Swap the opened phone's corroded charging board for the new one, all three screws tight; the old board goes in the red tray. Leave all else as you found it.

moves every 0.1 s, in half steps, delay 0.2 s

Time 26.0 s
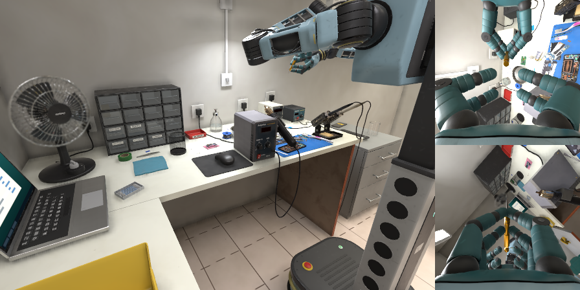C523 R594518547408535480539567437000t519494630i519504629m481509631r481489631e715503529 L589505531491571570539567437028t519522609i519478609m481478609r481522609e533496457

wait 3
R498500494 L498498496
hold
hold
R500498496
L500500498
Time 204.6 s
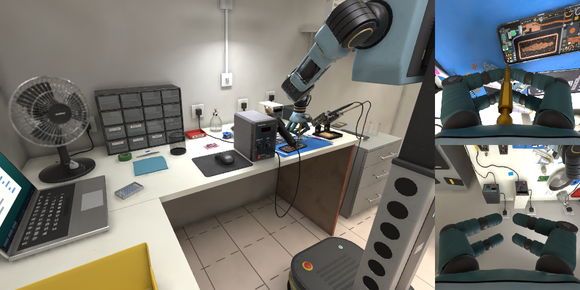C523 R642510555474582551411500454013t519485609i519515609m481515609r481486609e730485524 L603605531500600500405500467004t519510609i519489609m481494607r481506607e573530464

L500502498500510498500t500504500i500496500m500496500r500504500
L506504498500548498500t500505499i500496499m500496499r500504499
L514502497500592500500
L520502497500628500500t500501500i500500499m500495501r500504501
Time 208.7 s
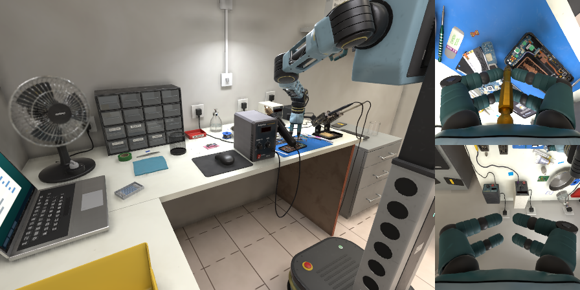C523 R642510555474582551411500454013t519485609i519515609m481515609r481486609e730485524 L599605529500600500467500406008t519512609i519487609m481493609r481508609e563514471

L498502474500374500500t500494497i500509495m500505495r500495495
L502502472500356502500t500494496i500508494m500506494r500494494
L508502473500350502500i500508494m500506495r500494495
L510502475500348500500r500494496
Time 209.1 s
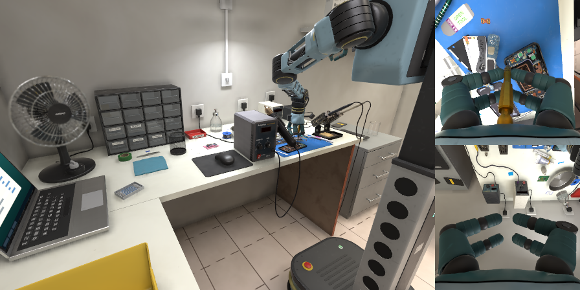C523 R642510555474582551411500454013t519485609i519515609m481515609r481486609e730485524 L599605526500600500523500403005t519510609i519489609m481495608r481506608e560515470

L517502479500348500500t500495497i500508495
L519502481500348500500e503526486
L521502487500348500500
L523502490500348500500
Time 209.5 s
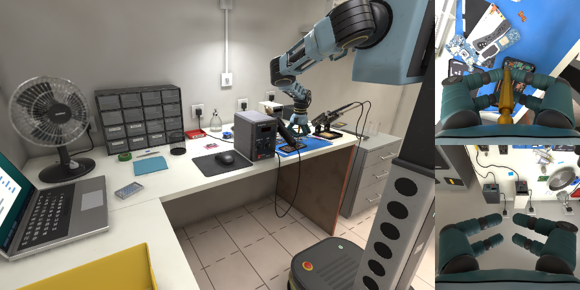C523 R642510555474582551411500454013t519485609i519515609m481515609r481486609e730485524 L602605523500600500587500451004t519510609i519489609m481495607r481506607e559517468

L524502496500348500500
L524502500500348500500
L522502507500348500500
L521502511500346500500
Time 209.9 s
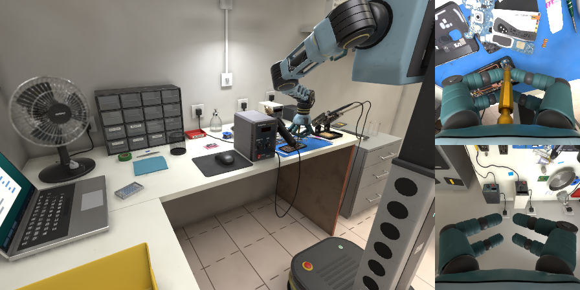C523 R642510555474582551411500454013t519485609i519515609m481515609r481486609e730485524 L605605522500600500598500521004t519510609i519489609m481495607r481506607e560521467

L517502515500346500500
L513502519500348500500
L507502522500348500500
L503502522500348500500
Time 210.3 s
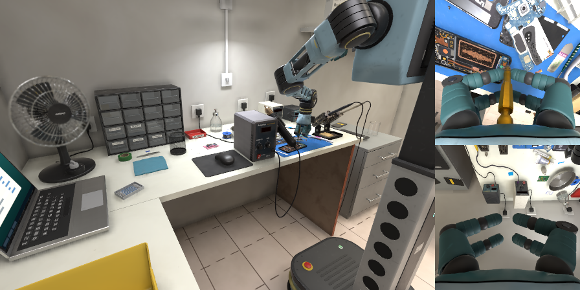C523 R642510555474582551411500454013t519485609i519515609m481515609r481486609e730485524 L608605524500600500550500586004t519510609i519489609m481495607r481506607e565524466

L497502522500348500500
L493502520500348500500
L487502519500348500500
L483502515500348500500
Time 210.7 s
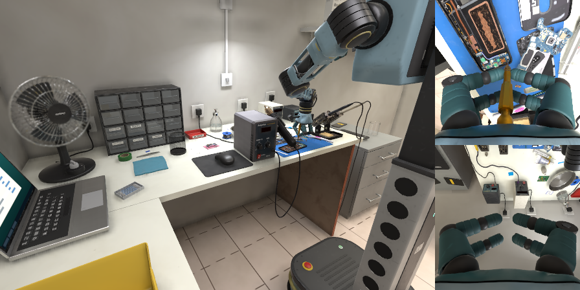C523 R642510555474582551411500454013t519485609i519515609m481515609r481486609e730485524 L609605528500600500471500596004t519510609i519489609m481495607r481506607e570525467

L481502511500348500500
L476502508502348500500
L476502504502348500500e507518488
L474502500502354500500
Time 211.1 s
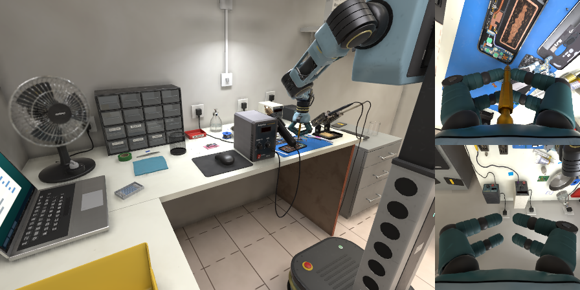C523 R642510555474582551411500454013t519485609i519515609m481515609r481486609e730485524 L606605531500600499406500534004t519510609i519489609m481495607r481506607e573527466

L482502497500392500500
hold
hold
L498502498
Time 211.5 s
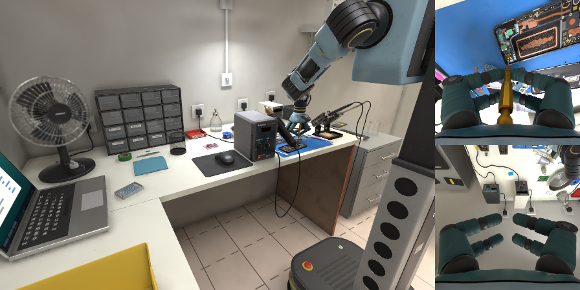C523 R642510555474582551411500454013t519485609i519515609m481515609r481486609e730485524 L603605532500600500404500471004t519510609i519489609m481495607r481506607e573529464

hold
hold
L498496498
L498488498502504500500
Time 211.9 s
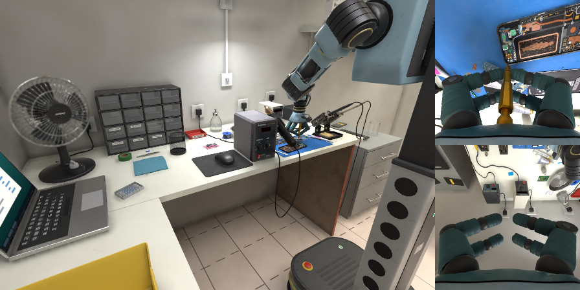C523 R642510555474582551411500454013t519485609i519515609m481515609r481486609e730485524 L603605532500600499405500468004t519510609i519489609m481495607r481506607e573529464

L498476498502524500500
L500462498502552500500
L500456496500586500500
L500452496500610500500
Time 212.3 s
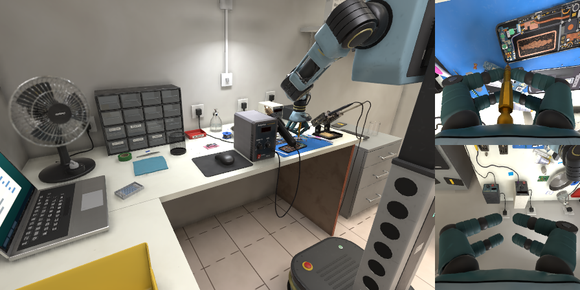C523 R642510555474582551411500454013t519485609i519515609m481515609r481486609e730485524 L603603532500600500403500477004t519510609i519489609m481495607r481506607e571529464

L498450496500626500500
L496446496500632500500
L494442494500634500500
L491438493498634500500
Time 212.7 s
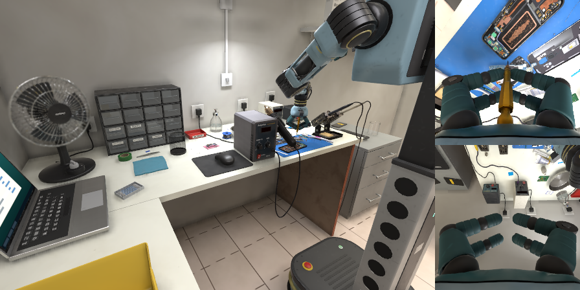C523 R642510555474582551411500454013t519485609i519515609m481515609r481486609e730485524 L603595532500600501408500540004t519510609i519489609m481495607r481506607e566525465

L489432491498634502500
L487428491500634500500
L485426491500636500500
L485426491500636500500
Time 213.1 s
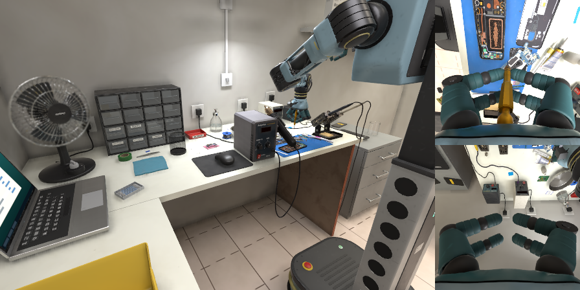C523 R642510555474582551411500454013t519485609i519515609m481515609r481486609e730485524 L601586531500600500450500587004t519510609i519489609m481495607r481506607e561521467

L483424491498636502500
L483424489498634502500
L479424487498634504500e468454504
L477424485500634506500e466456498
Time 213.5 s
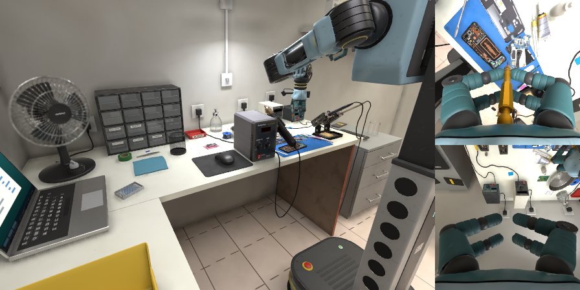C523 R642510555474582551411500454013t519485609i519515609m481515609r481486609e730485524 L599574530500600501523500597004t519510609i519489609m481495607r481506607e555514468

L471422482503634510500e462454494
L465420478505634514500e455450489
L456418475507634520500
L450418471509632521500
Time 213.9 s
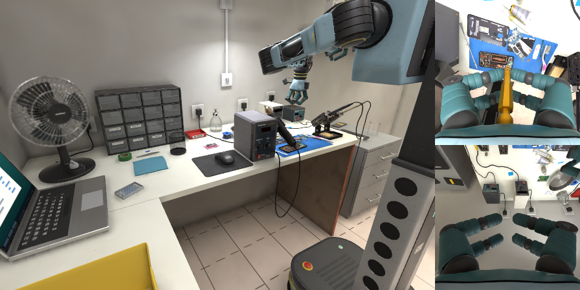C523 R642510555474582551411500454013t519485609i519515609m481515609r481486609e730485524 L595561528496600504587502549004t519510609i519489609m481495607r481506607e547504467

L446418467512632525500
L444418466514632525500
L442416466514632525500
L442416466514630525500
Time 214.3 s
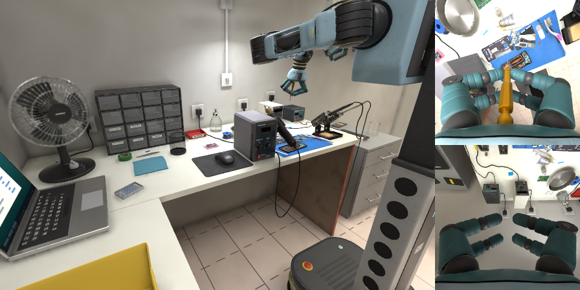C523 R642510555474582551411500454013t519485609i519515609m481515609r481486609e730485524 L587548524490598516597513479004t519510609i519489609m481495607r481506607e537495462

L440416464516630527500
L435414462518630527500
L425412459524624529500
L415408453530614526500
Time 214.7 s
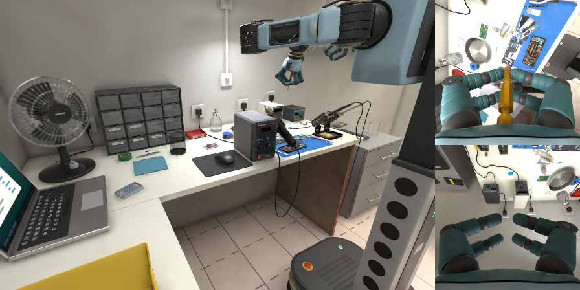C523 R642510555474582551411500454013t519485609i519515609m481515609r481486609e730485524 L577534519493595531557529423004t519510609i519489609m481495607r481506607e526487449

L404410448540594523500
L396412443547572517500
R500498496 L392418439553554513500
L394426441553540509500
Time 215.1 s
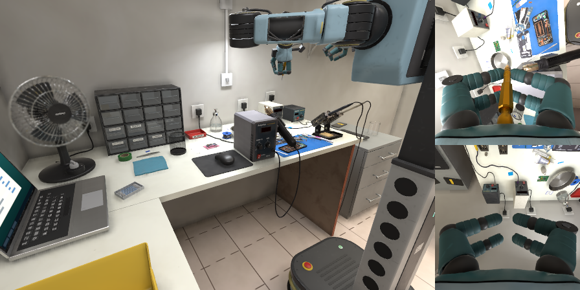C523 R642510555474582551411500454013t519485609i519515609m481515609r481486609e730485524 L566522513503588547509547412004t519510609i519489609m481495607r481506607e519484431

L421446457540526505500
L454468475
hold
hold
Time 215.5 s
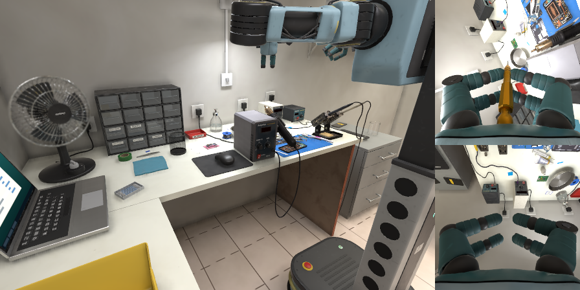C523 R641510554474582551411500454013t519485609i519515609m481515609r481486609e730485524 L550510505512573568488569428004t519510609i519489609m481495607r481506607e519483396

hold
hold
Lt500496497m500505497r500496497
Lt500496498i500507495m500504498r500496498
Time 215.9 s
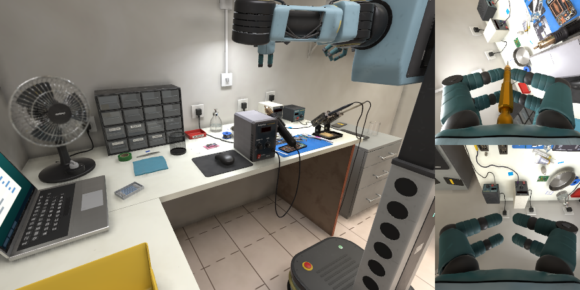C523 R642510555474582551411500454013t519485609i519515609m481515609r481486609e730485524 L549510505513572568487569429004t519510609i519489609m481495607r481506607e519483395

Lt500497498i500506495m500503498r500497498
Li500506496
Lt500497498m500503498r500497498
Li500505496
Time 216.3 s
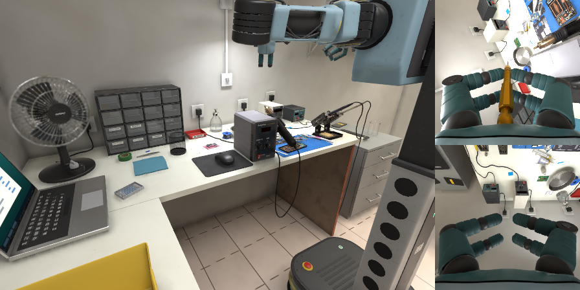C523 R642510555474582551411500454013t519485609i519515609m481515609r481486609e730485524 L549510505512572568487569429005t519510609i519489609m481494608r481506608e519483395

Lr500498498
hold
Lm500502498
hold
L504500498
hold
Lr500498499
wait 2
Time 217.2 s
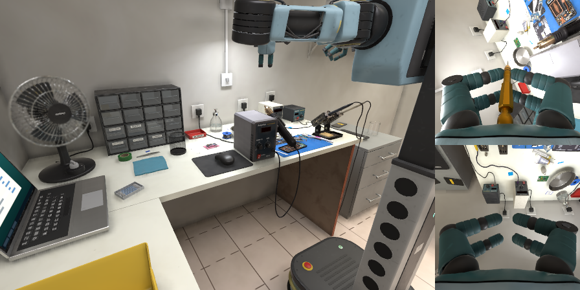C523 R642510555474582551411500454013t519485609i519515609m481515609r481486609e730485524 L549510505512572568487569429005t519510609i519489609m481494608r481507608e519483395

R483538483494478494500t500502499i500498499m500498499r500502499
R464578470487456489500t500504497i500495497m500495497r500505497
R447610457483438485500t500502499i500498499m500498499r500502499
R441622454481430483500t500503498i500495497m500495497r500505497
R439626452483428483500t500500501i500500501m500500501r500500501
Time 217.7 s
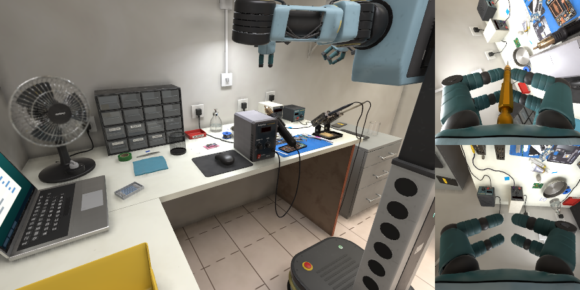C523 R638517552471585544418501443008t519488608i519512608m481512608r481488608e729486524 L550510505512572568487569429005t519510609i519489609m481494608r481507608e519483395

R439626450483426481500t500502499i500497499m500497499r500503499
R439628450487426479500t500499501i500502502m500502502r500498502
R438626448488426477500t500499501r500498502e426542527
R438628448490426477500
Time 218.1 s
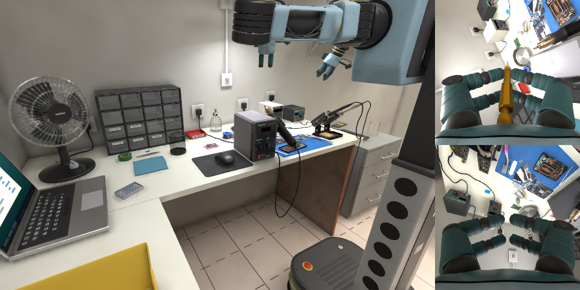C523 R627539544467592520450501413005t519489607i519510607m481510607r481490607e721495528 L550510505512572568487569429005t519510609i519489609m481494608r481507608e519483395

R436626448492428476500
R436628448496428474500
R436628448498428474500
R436626448502426474500
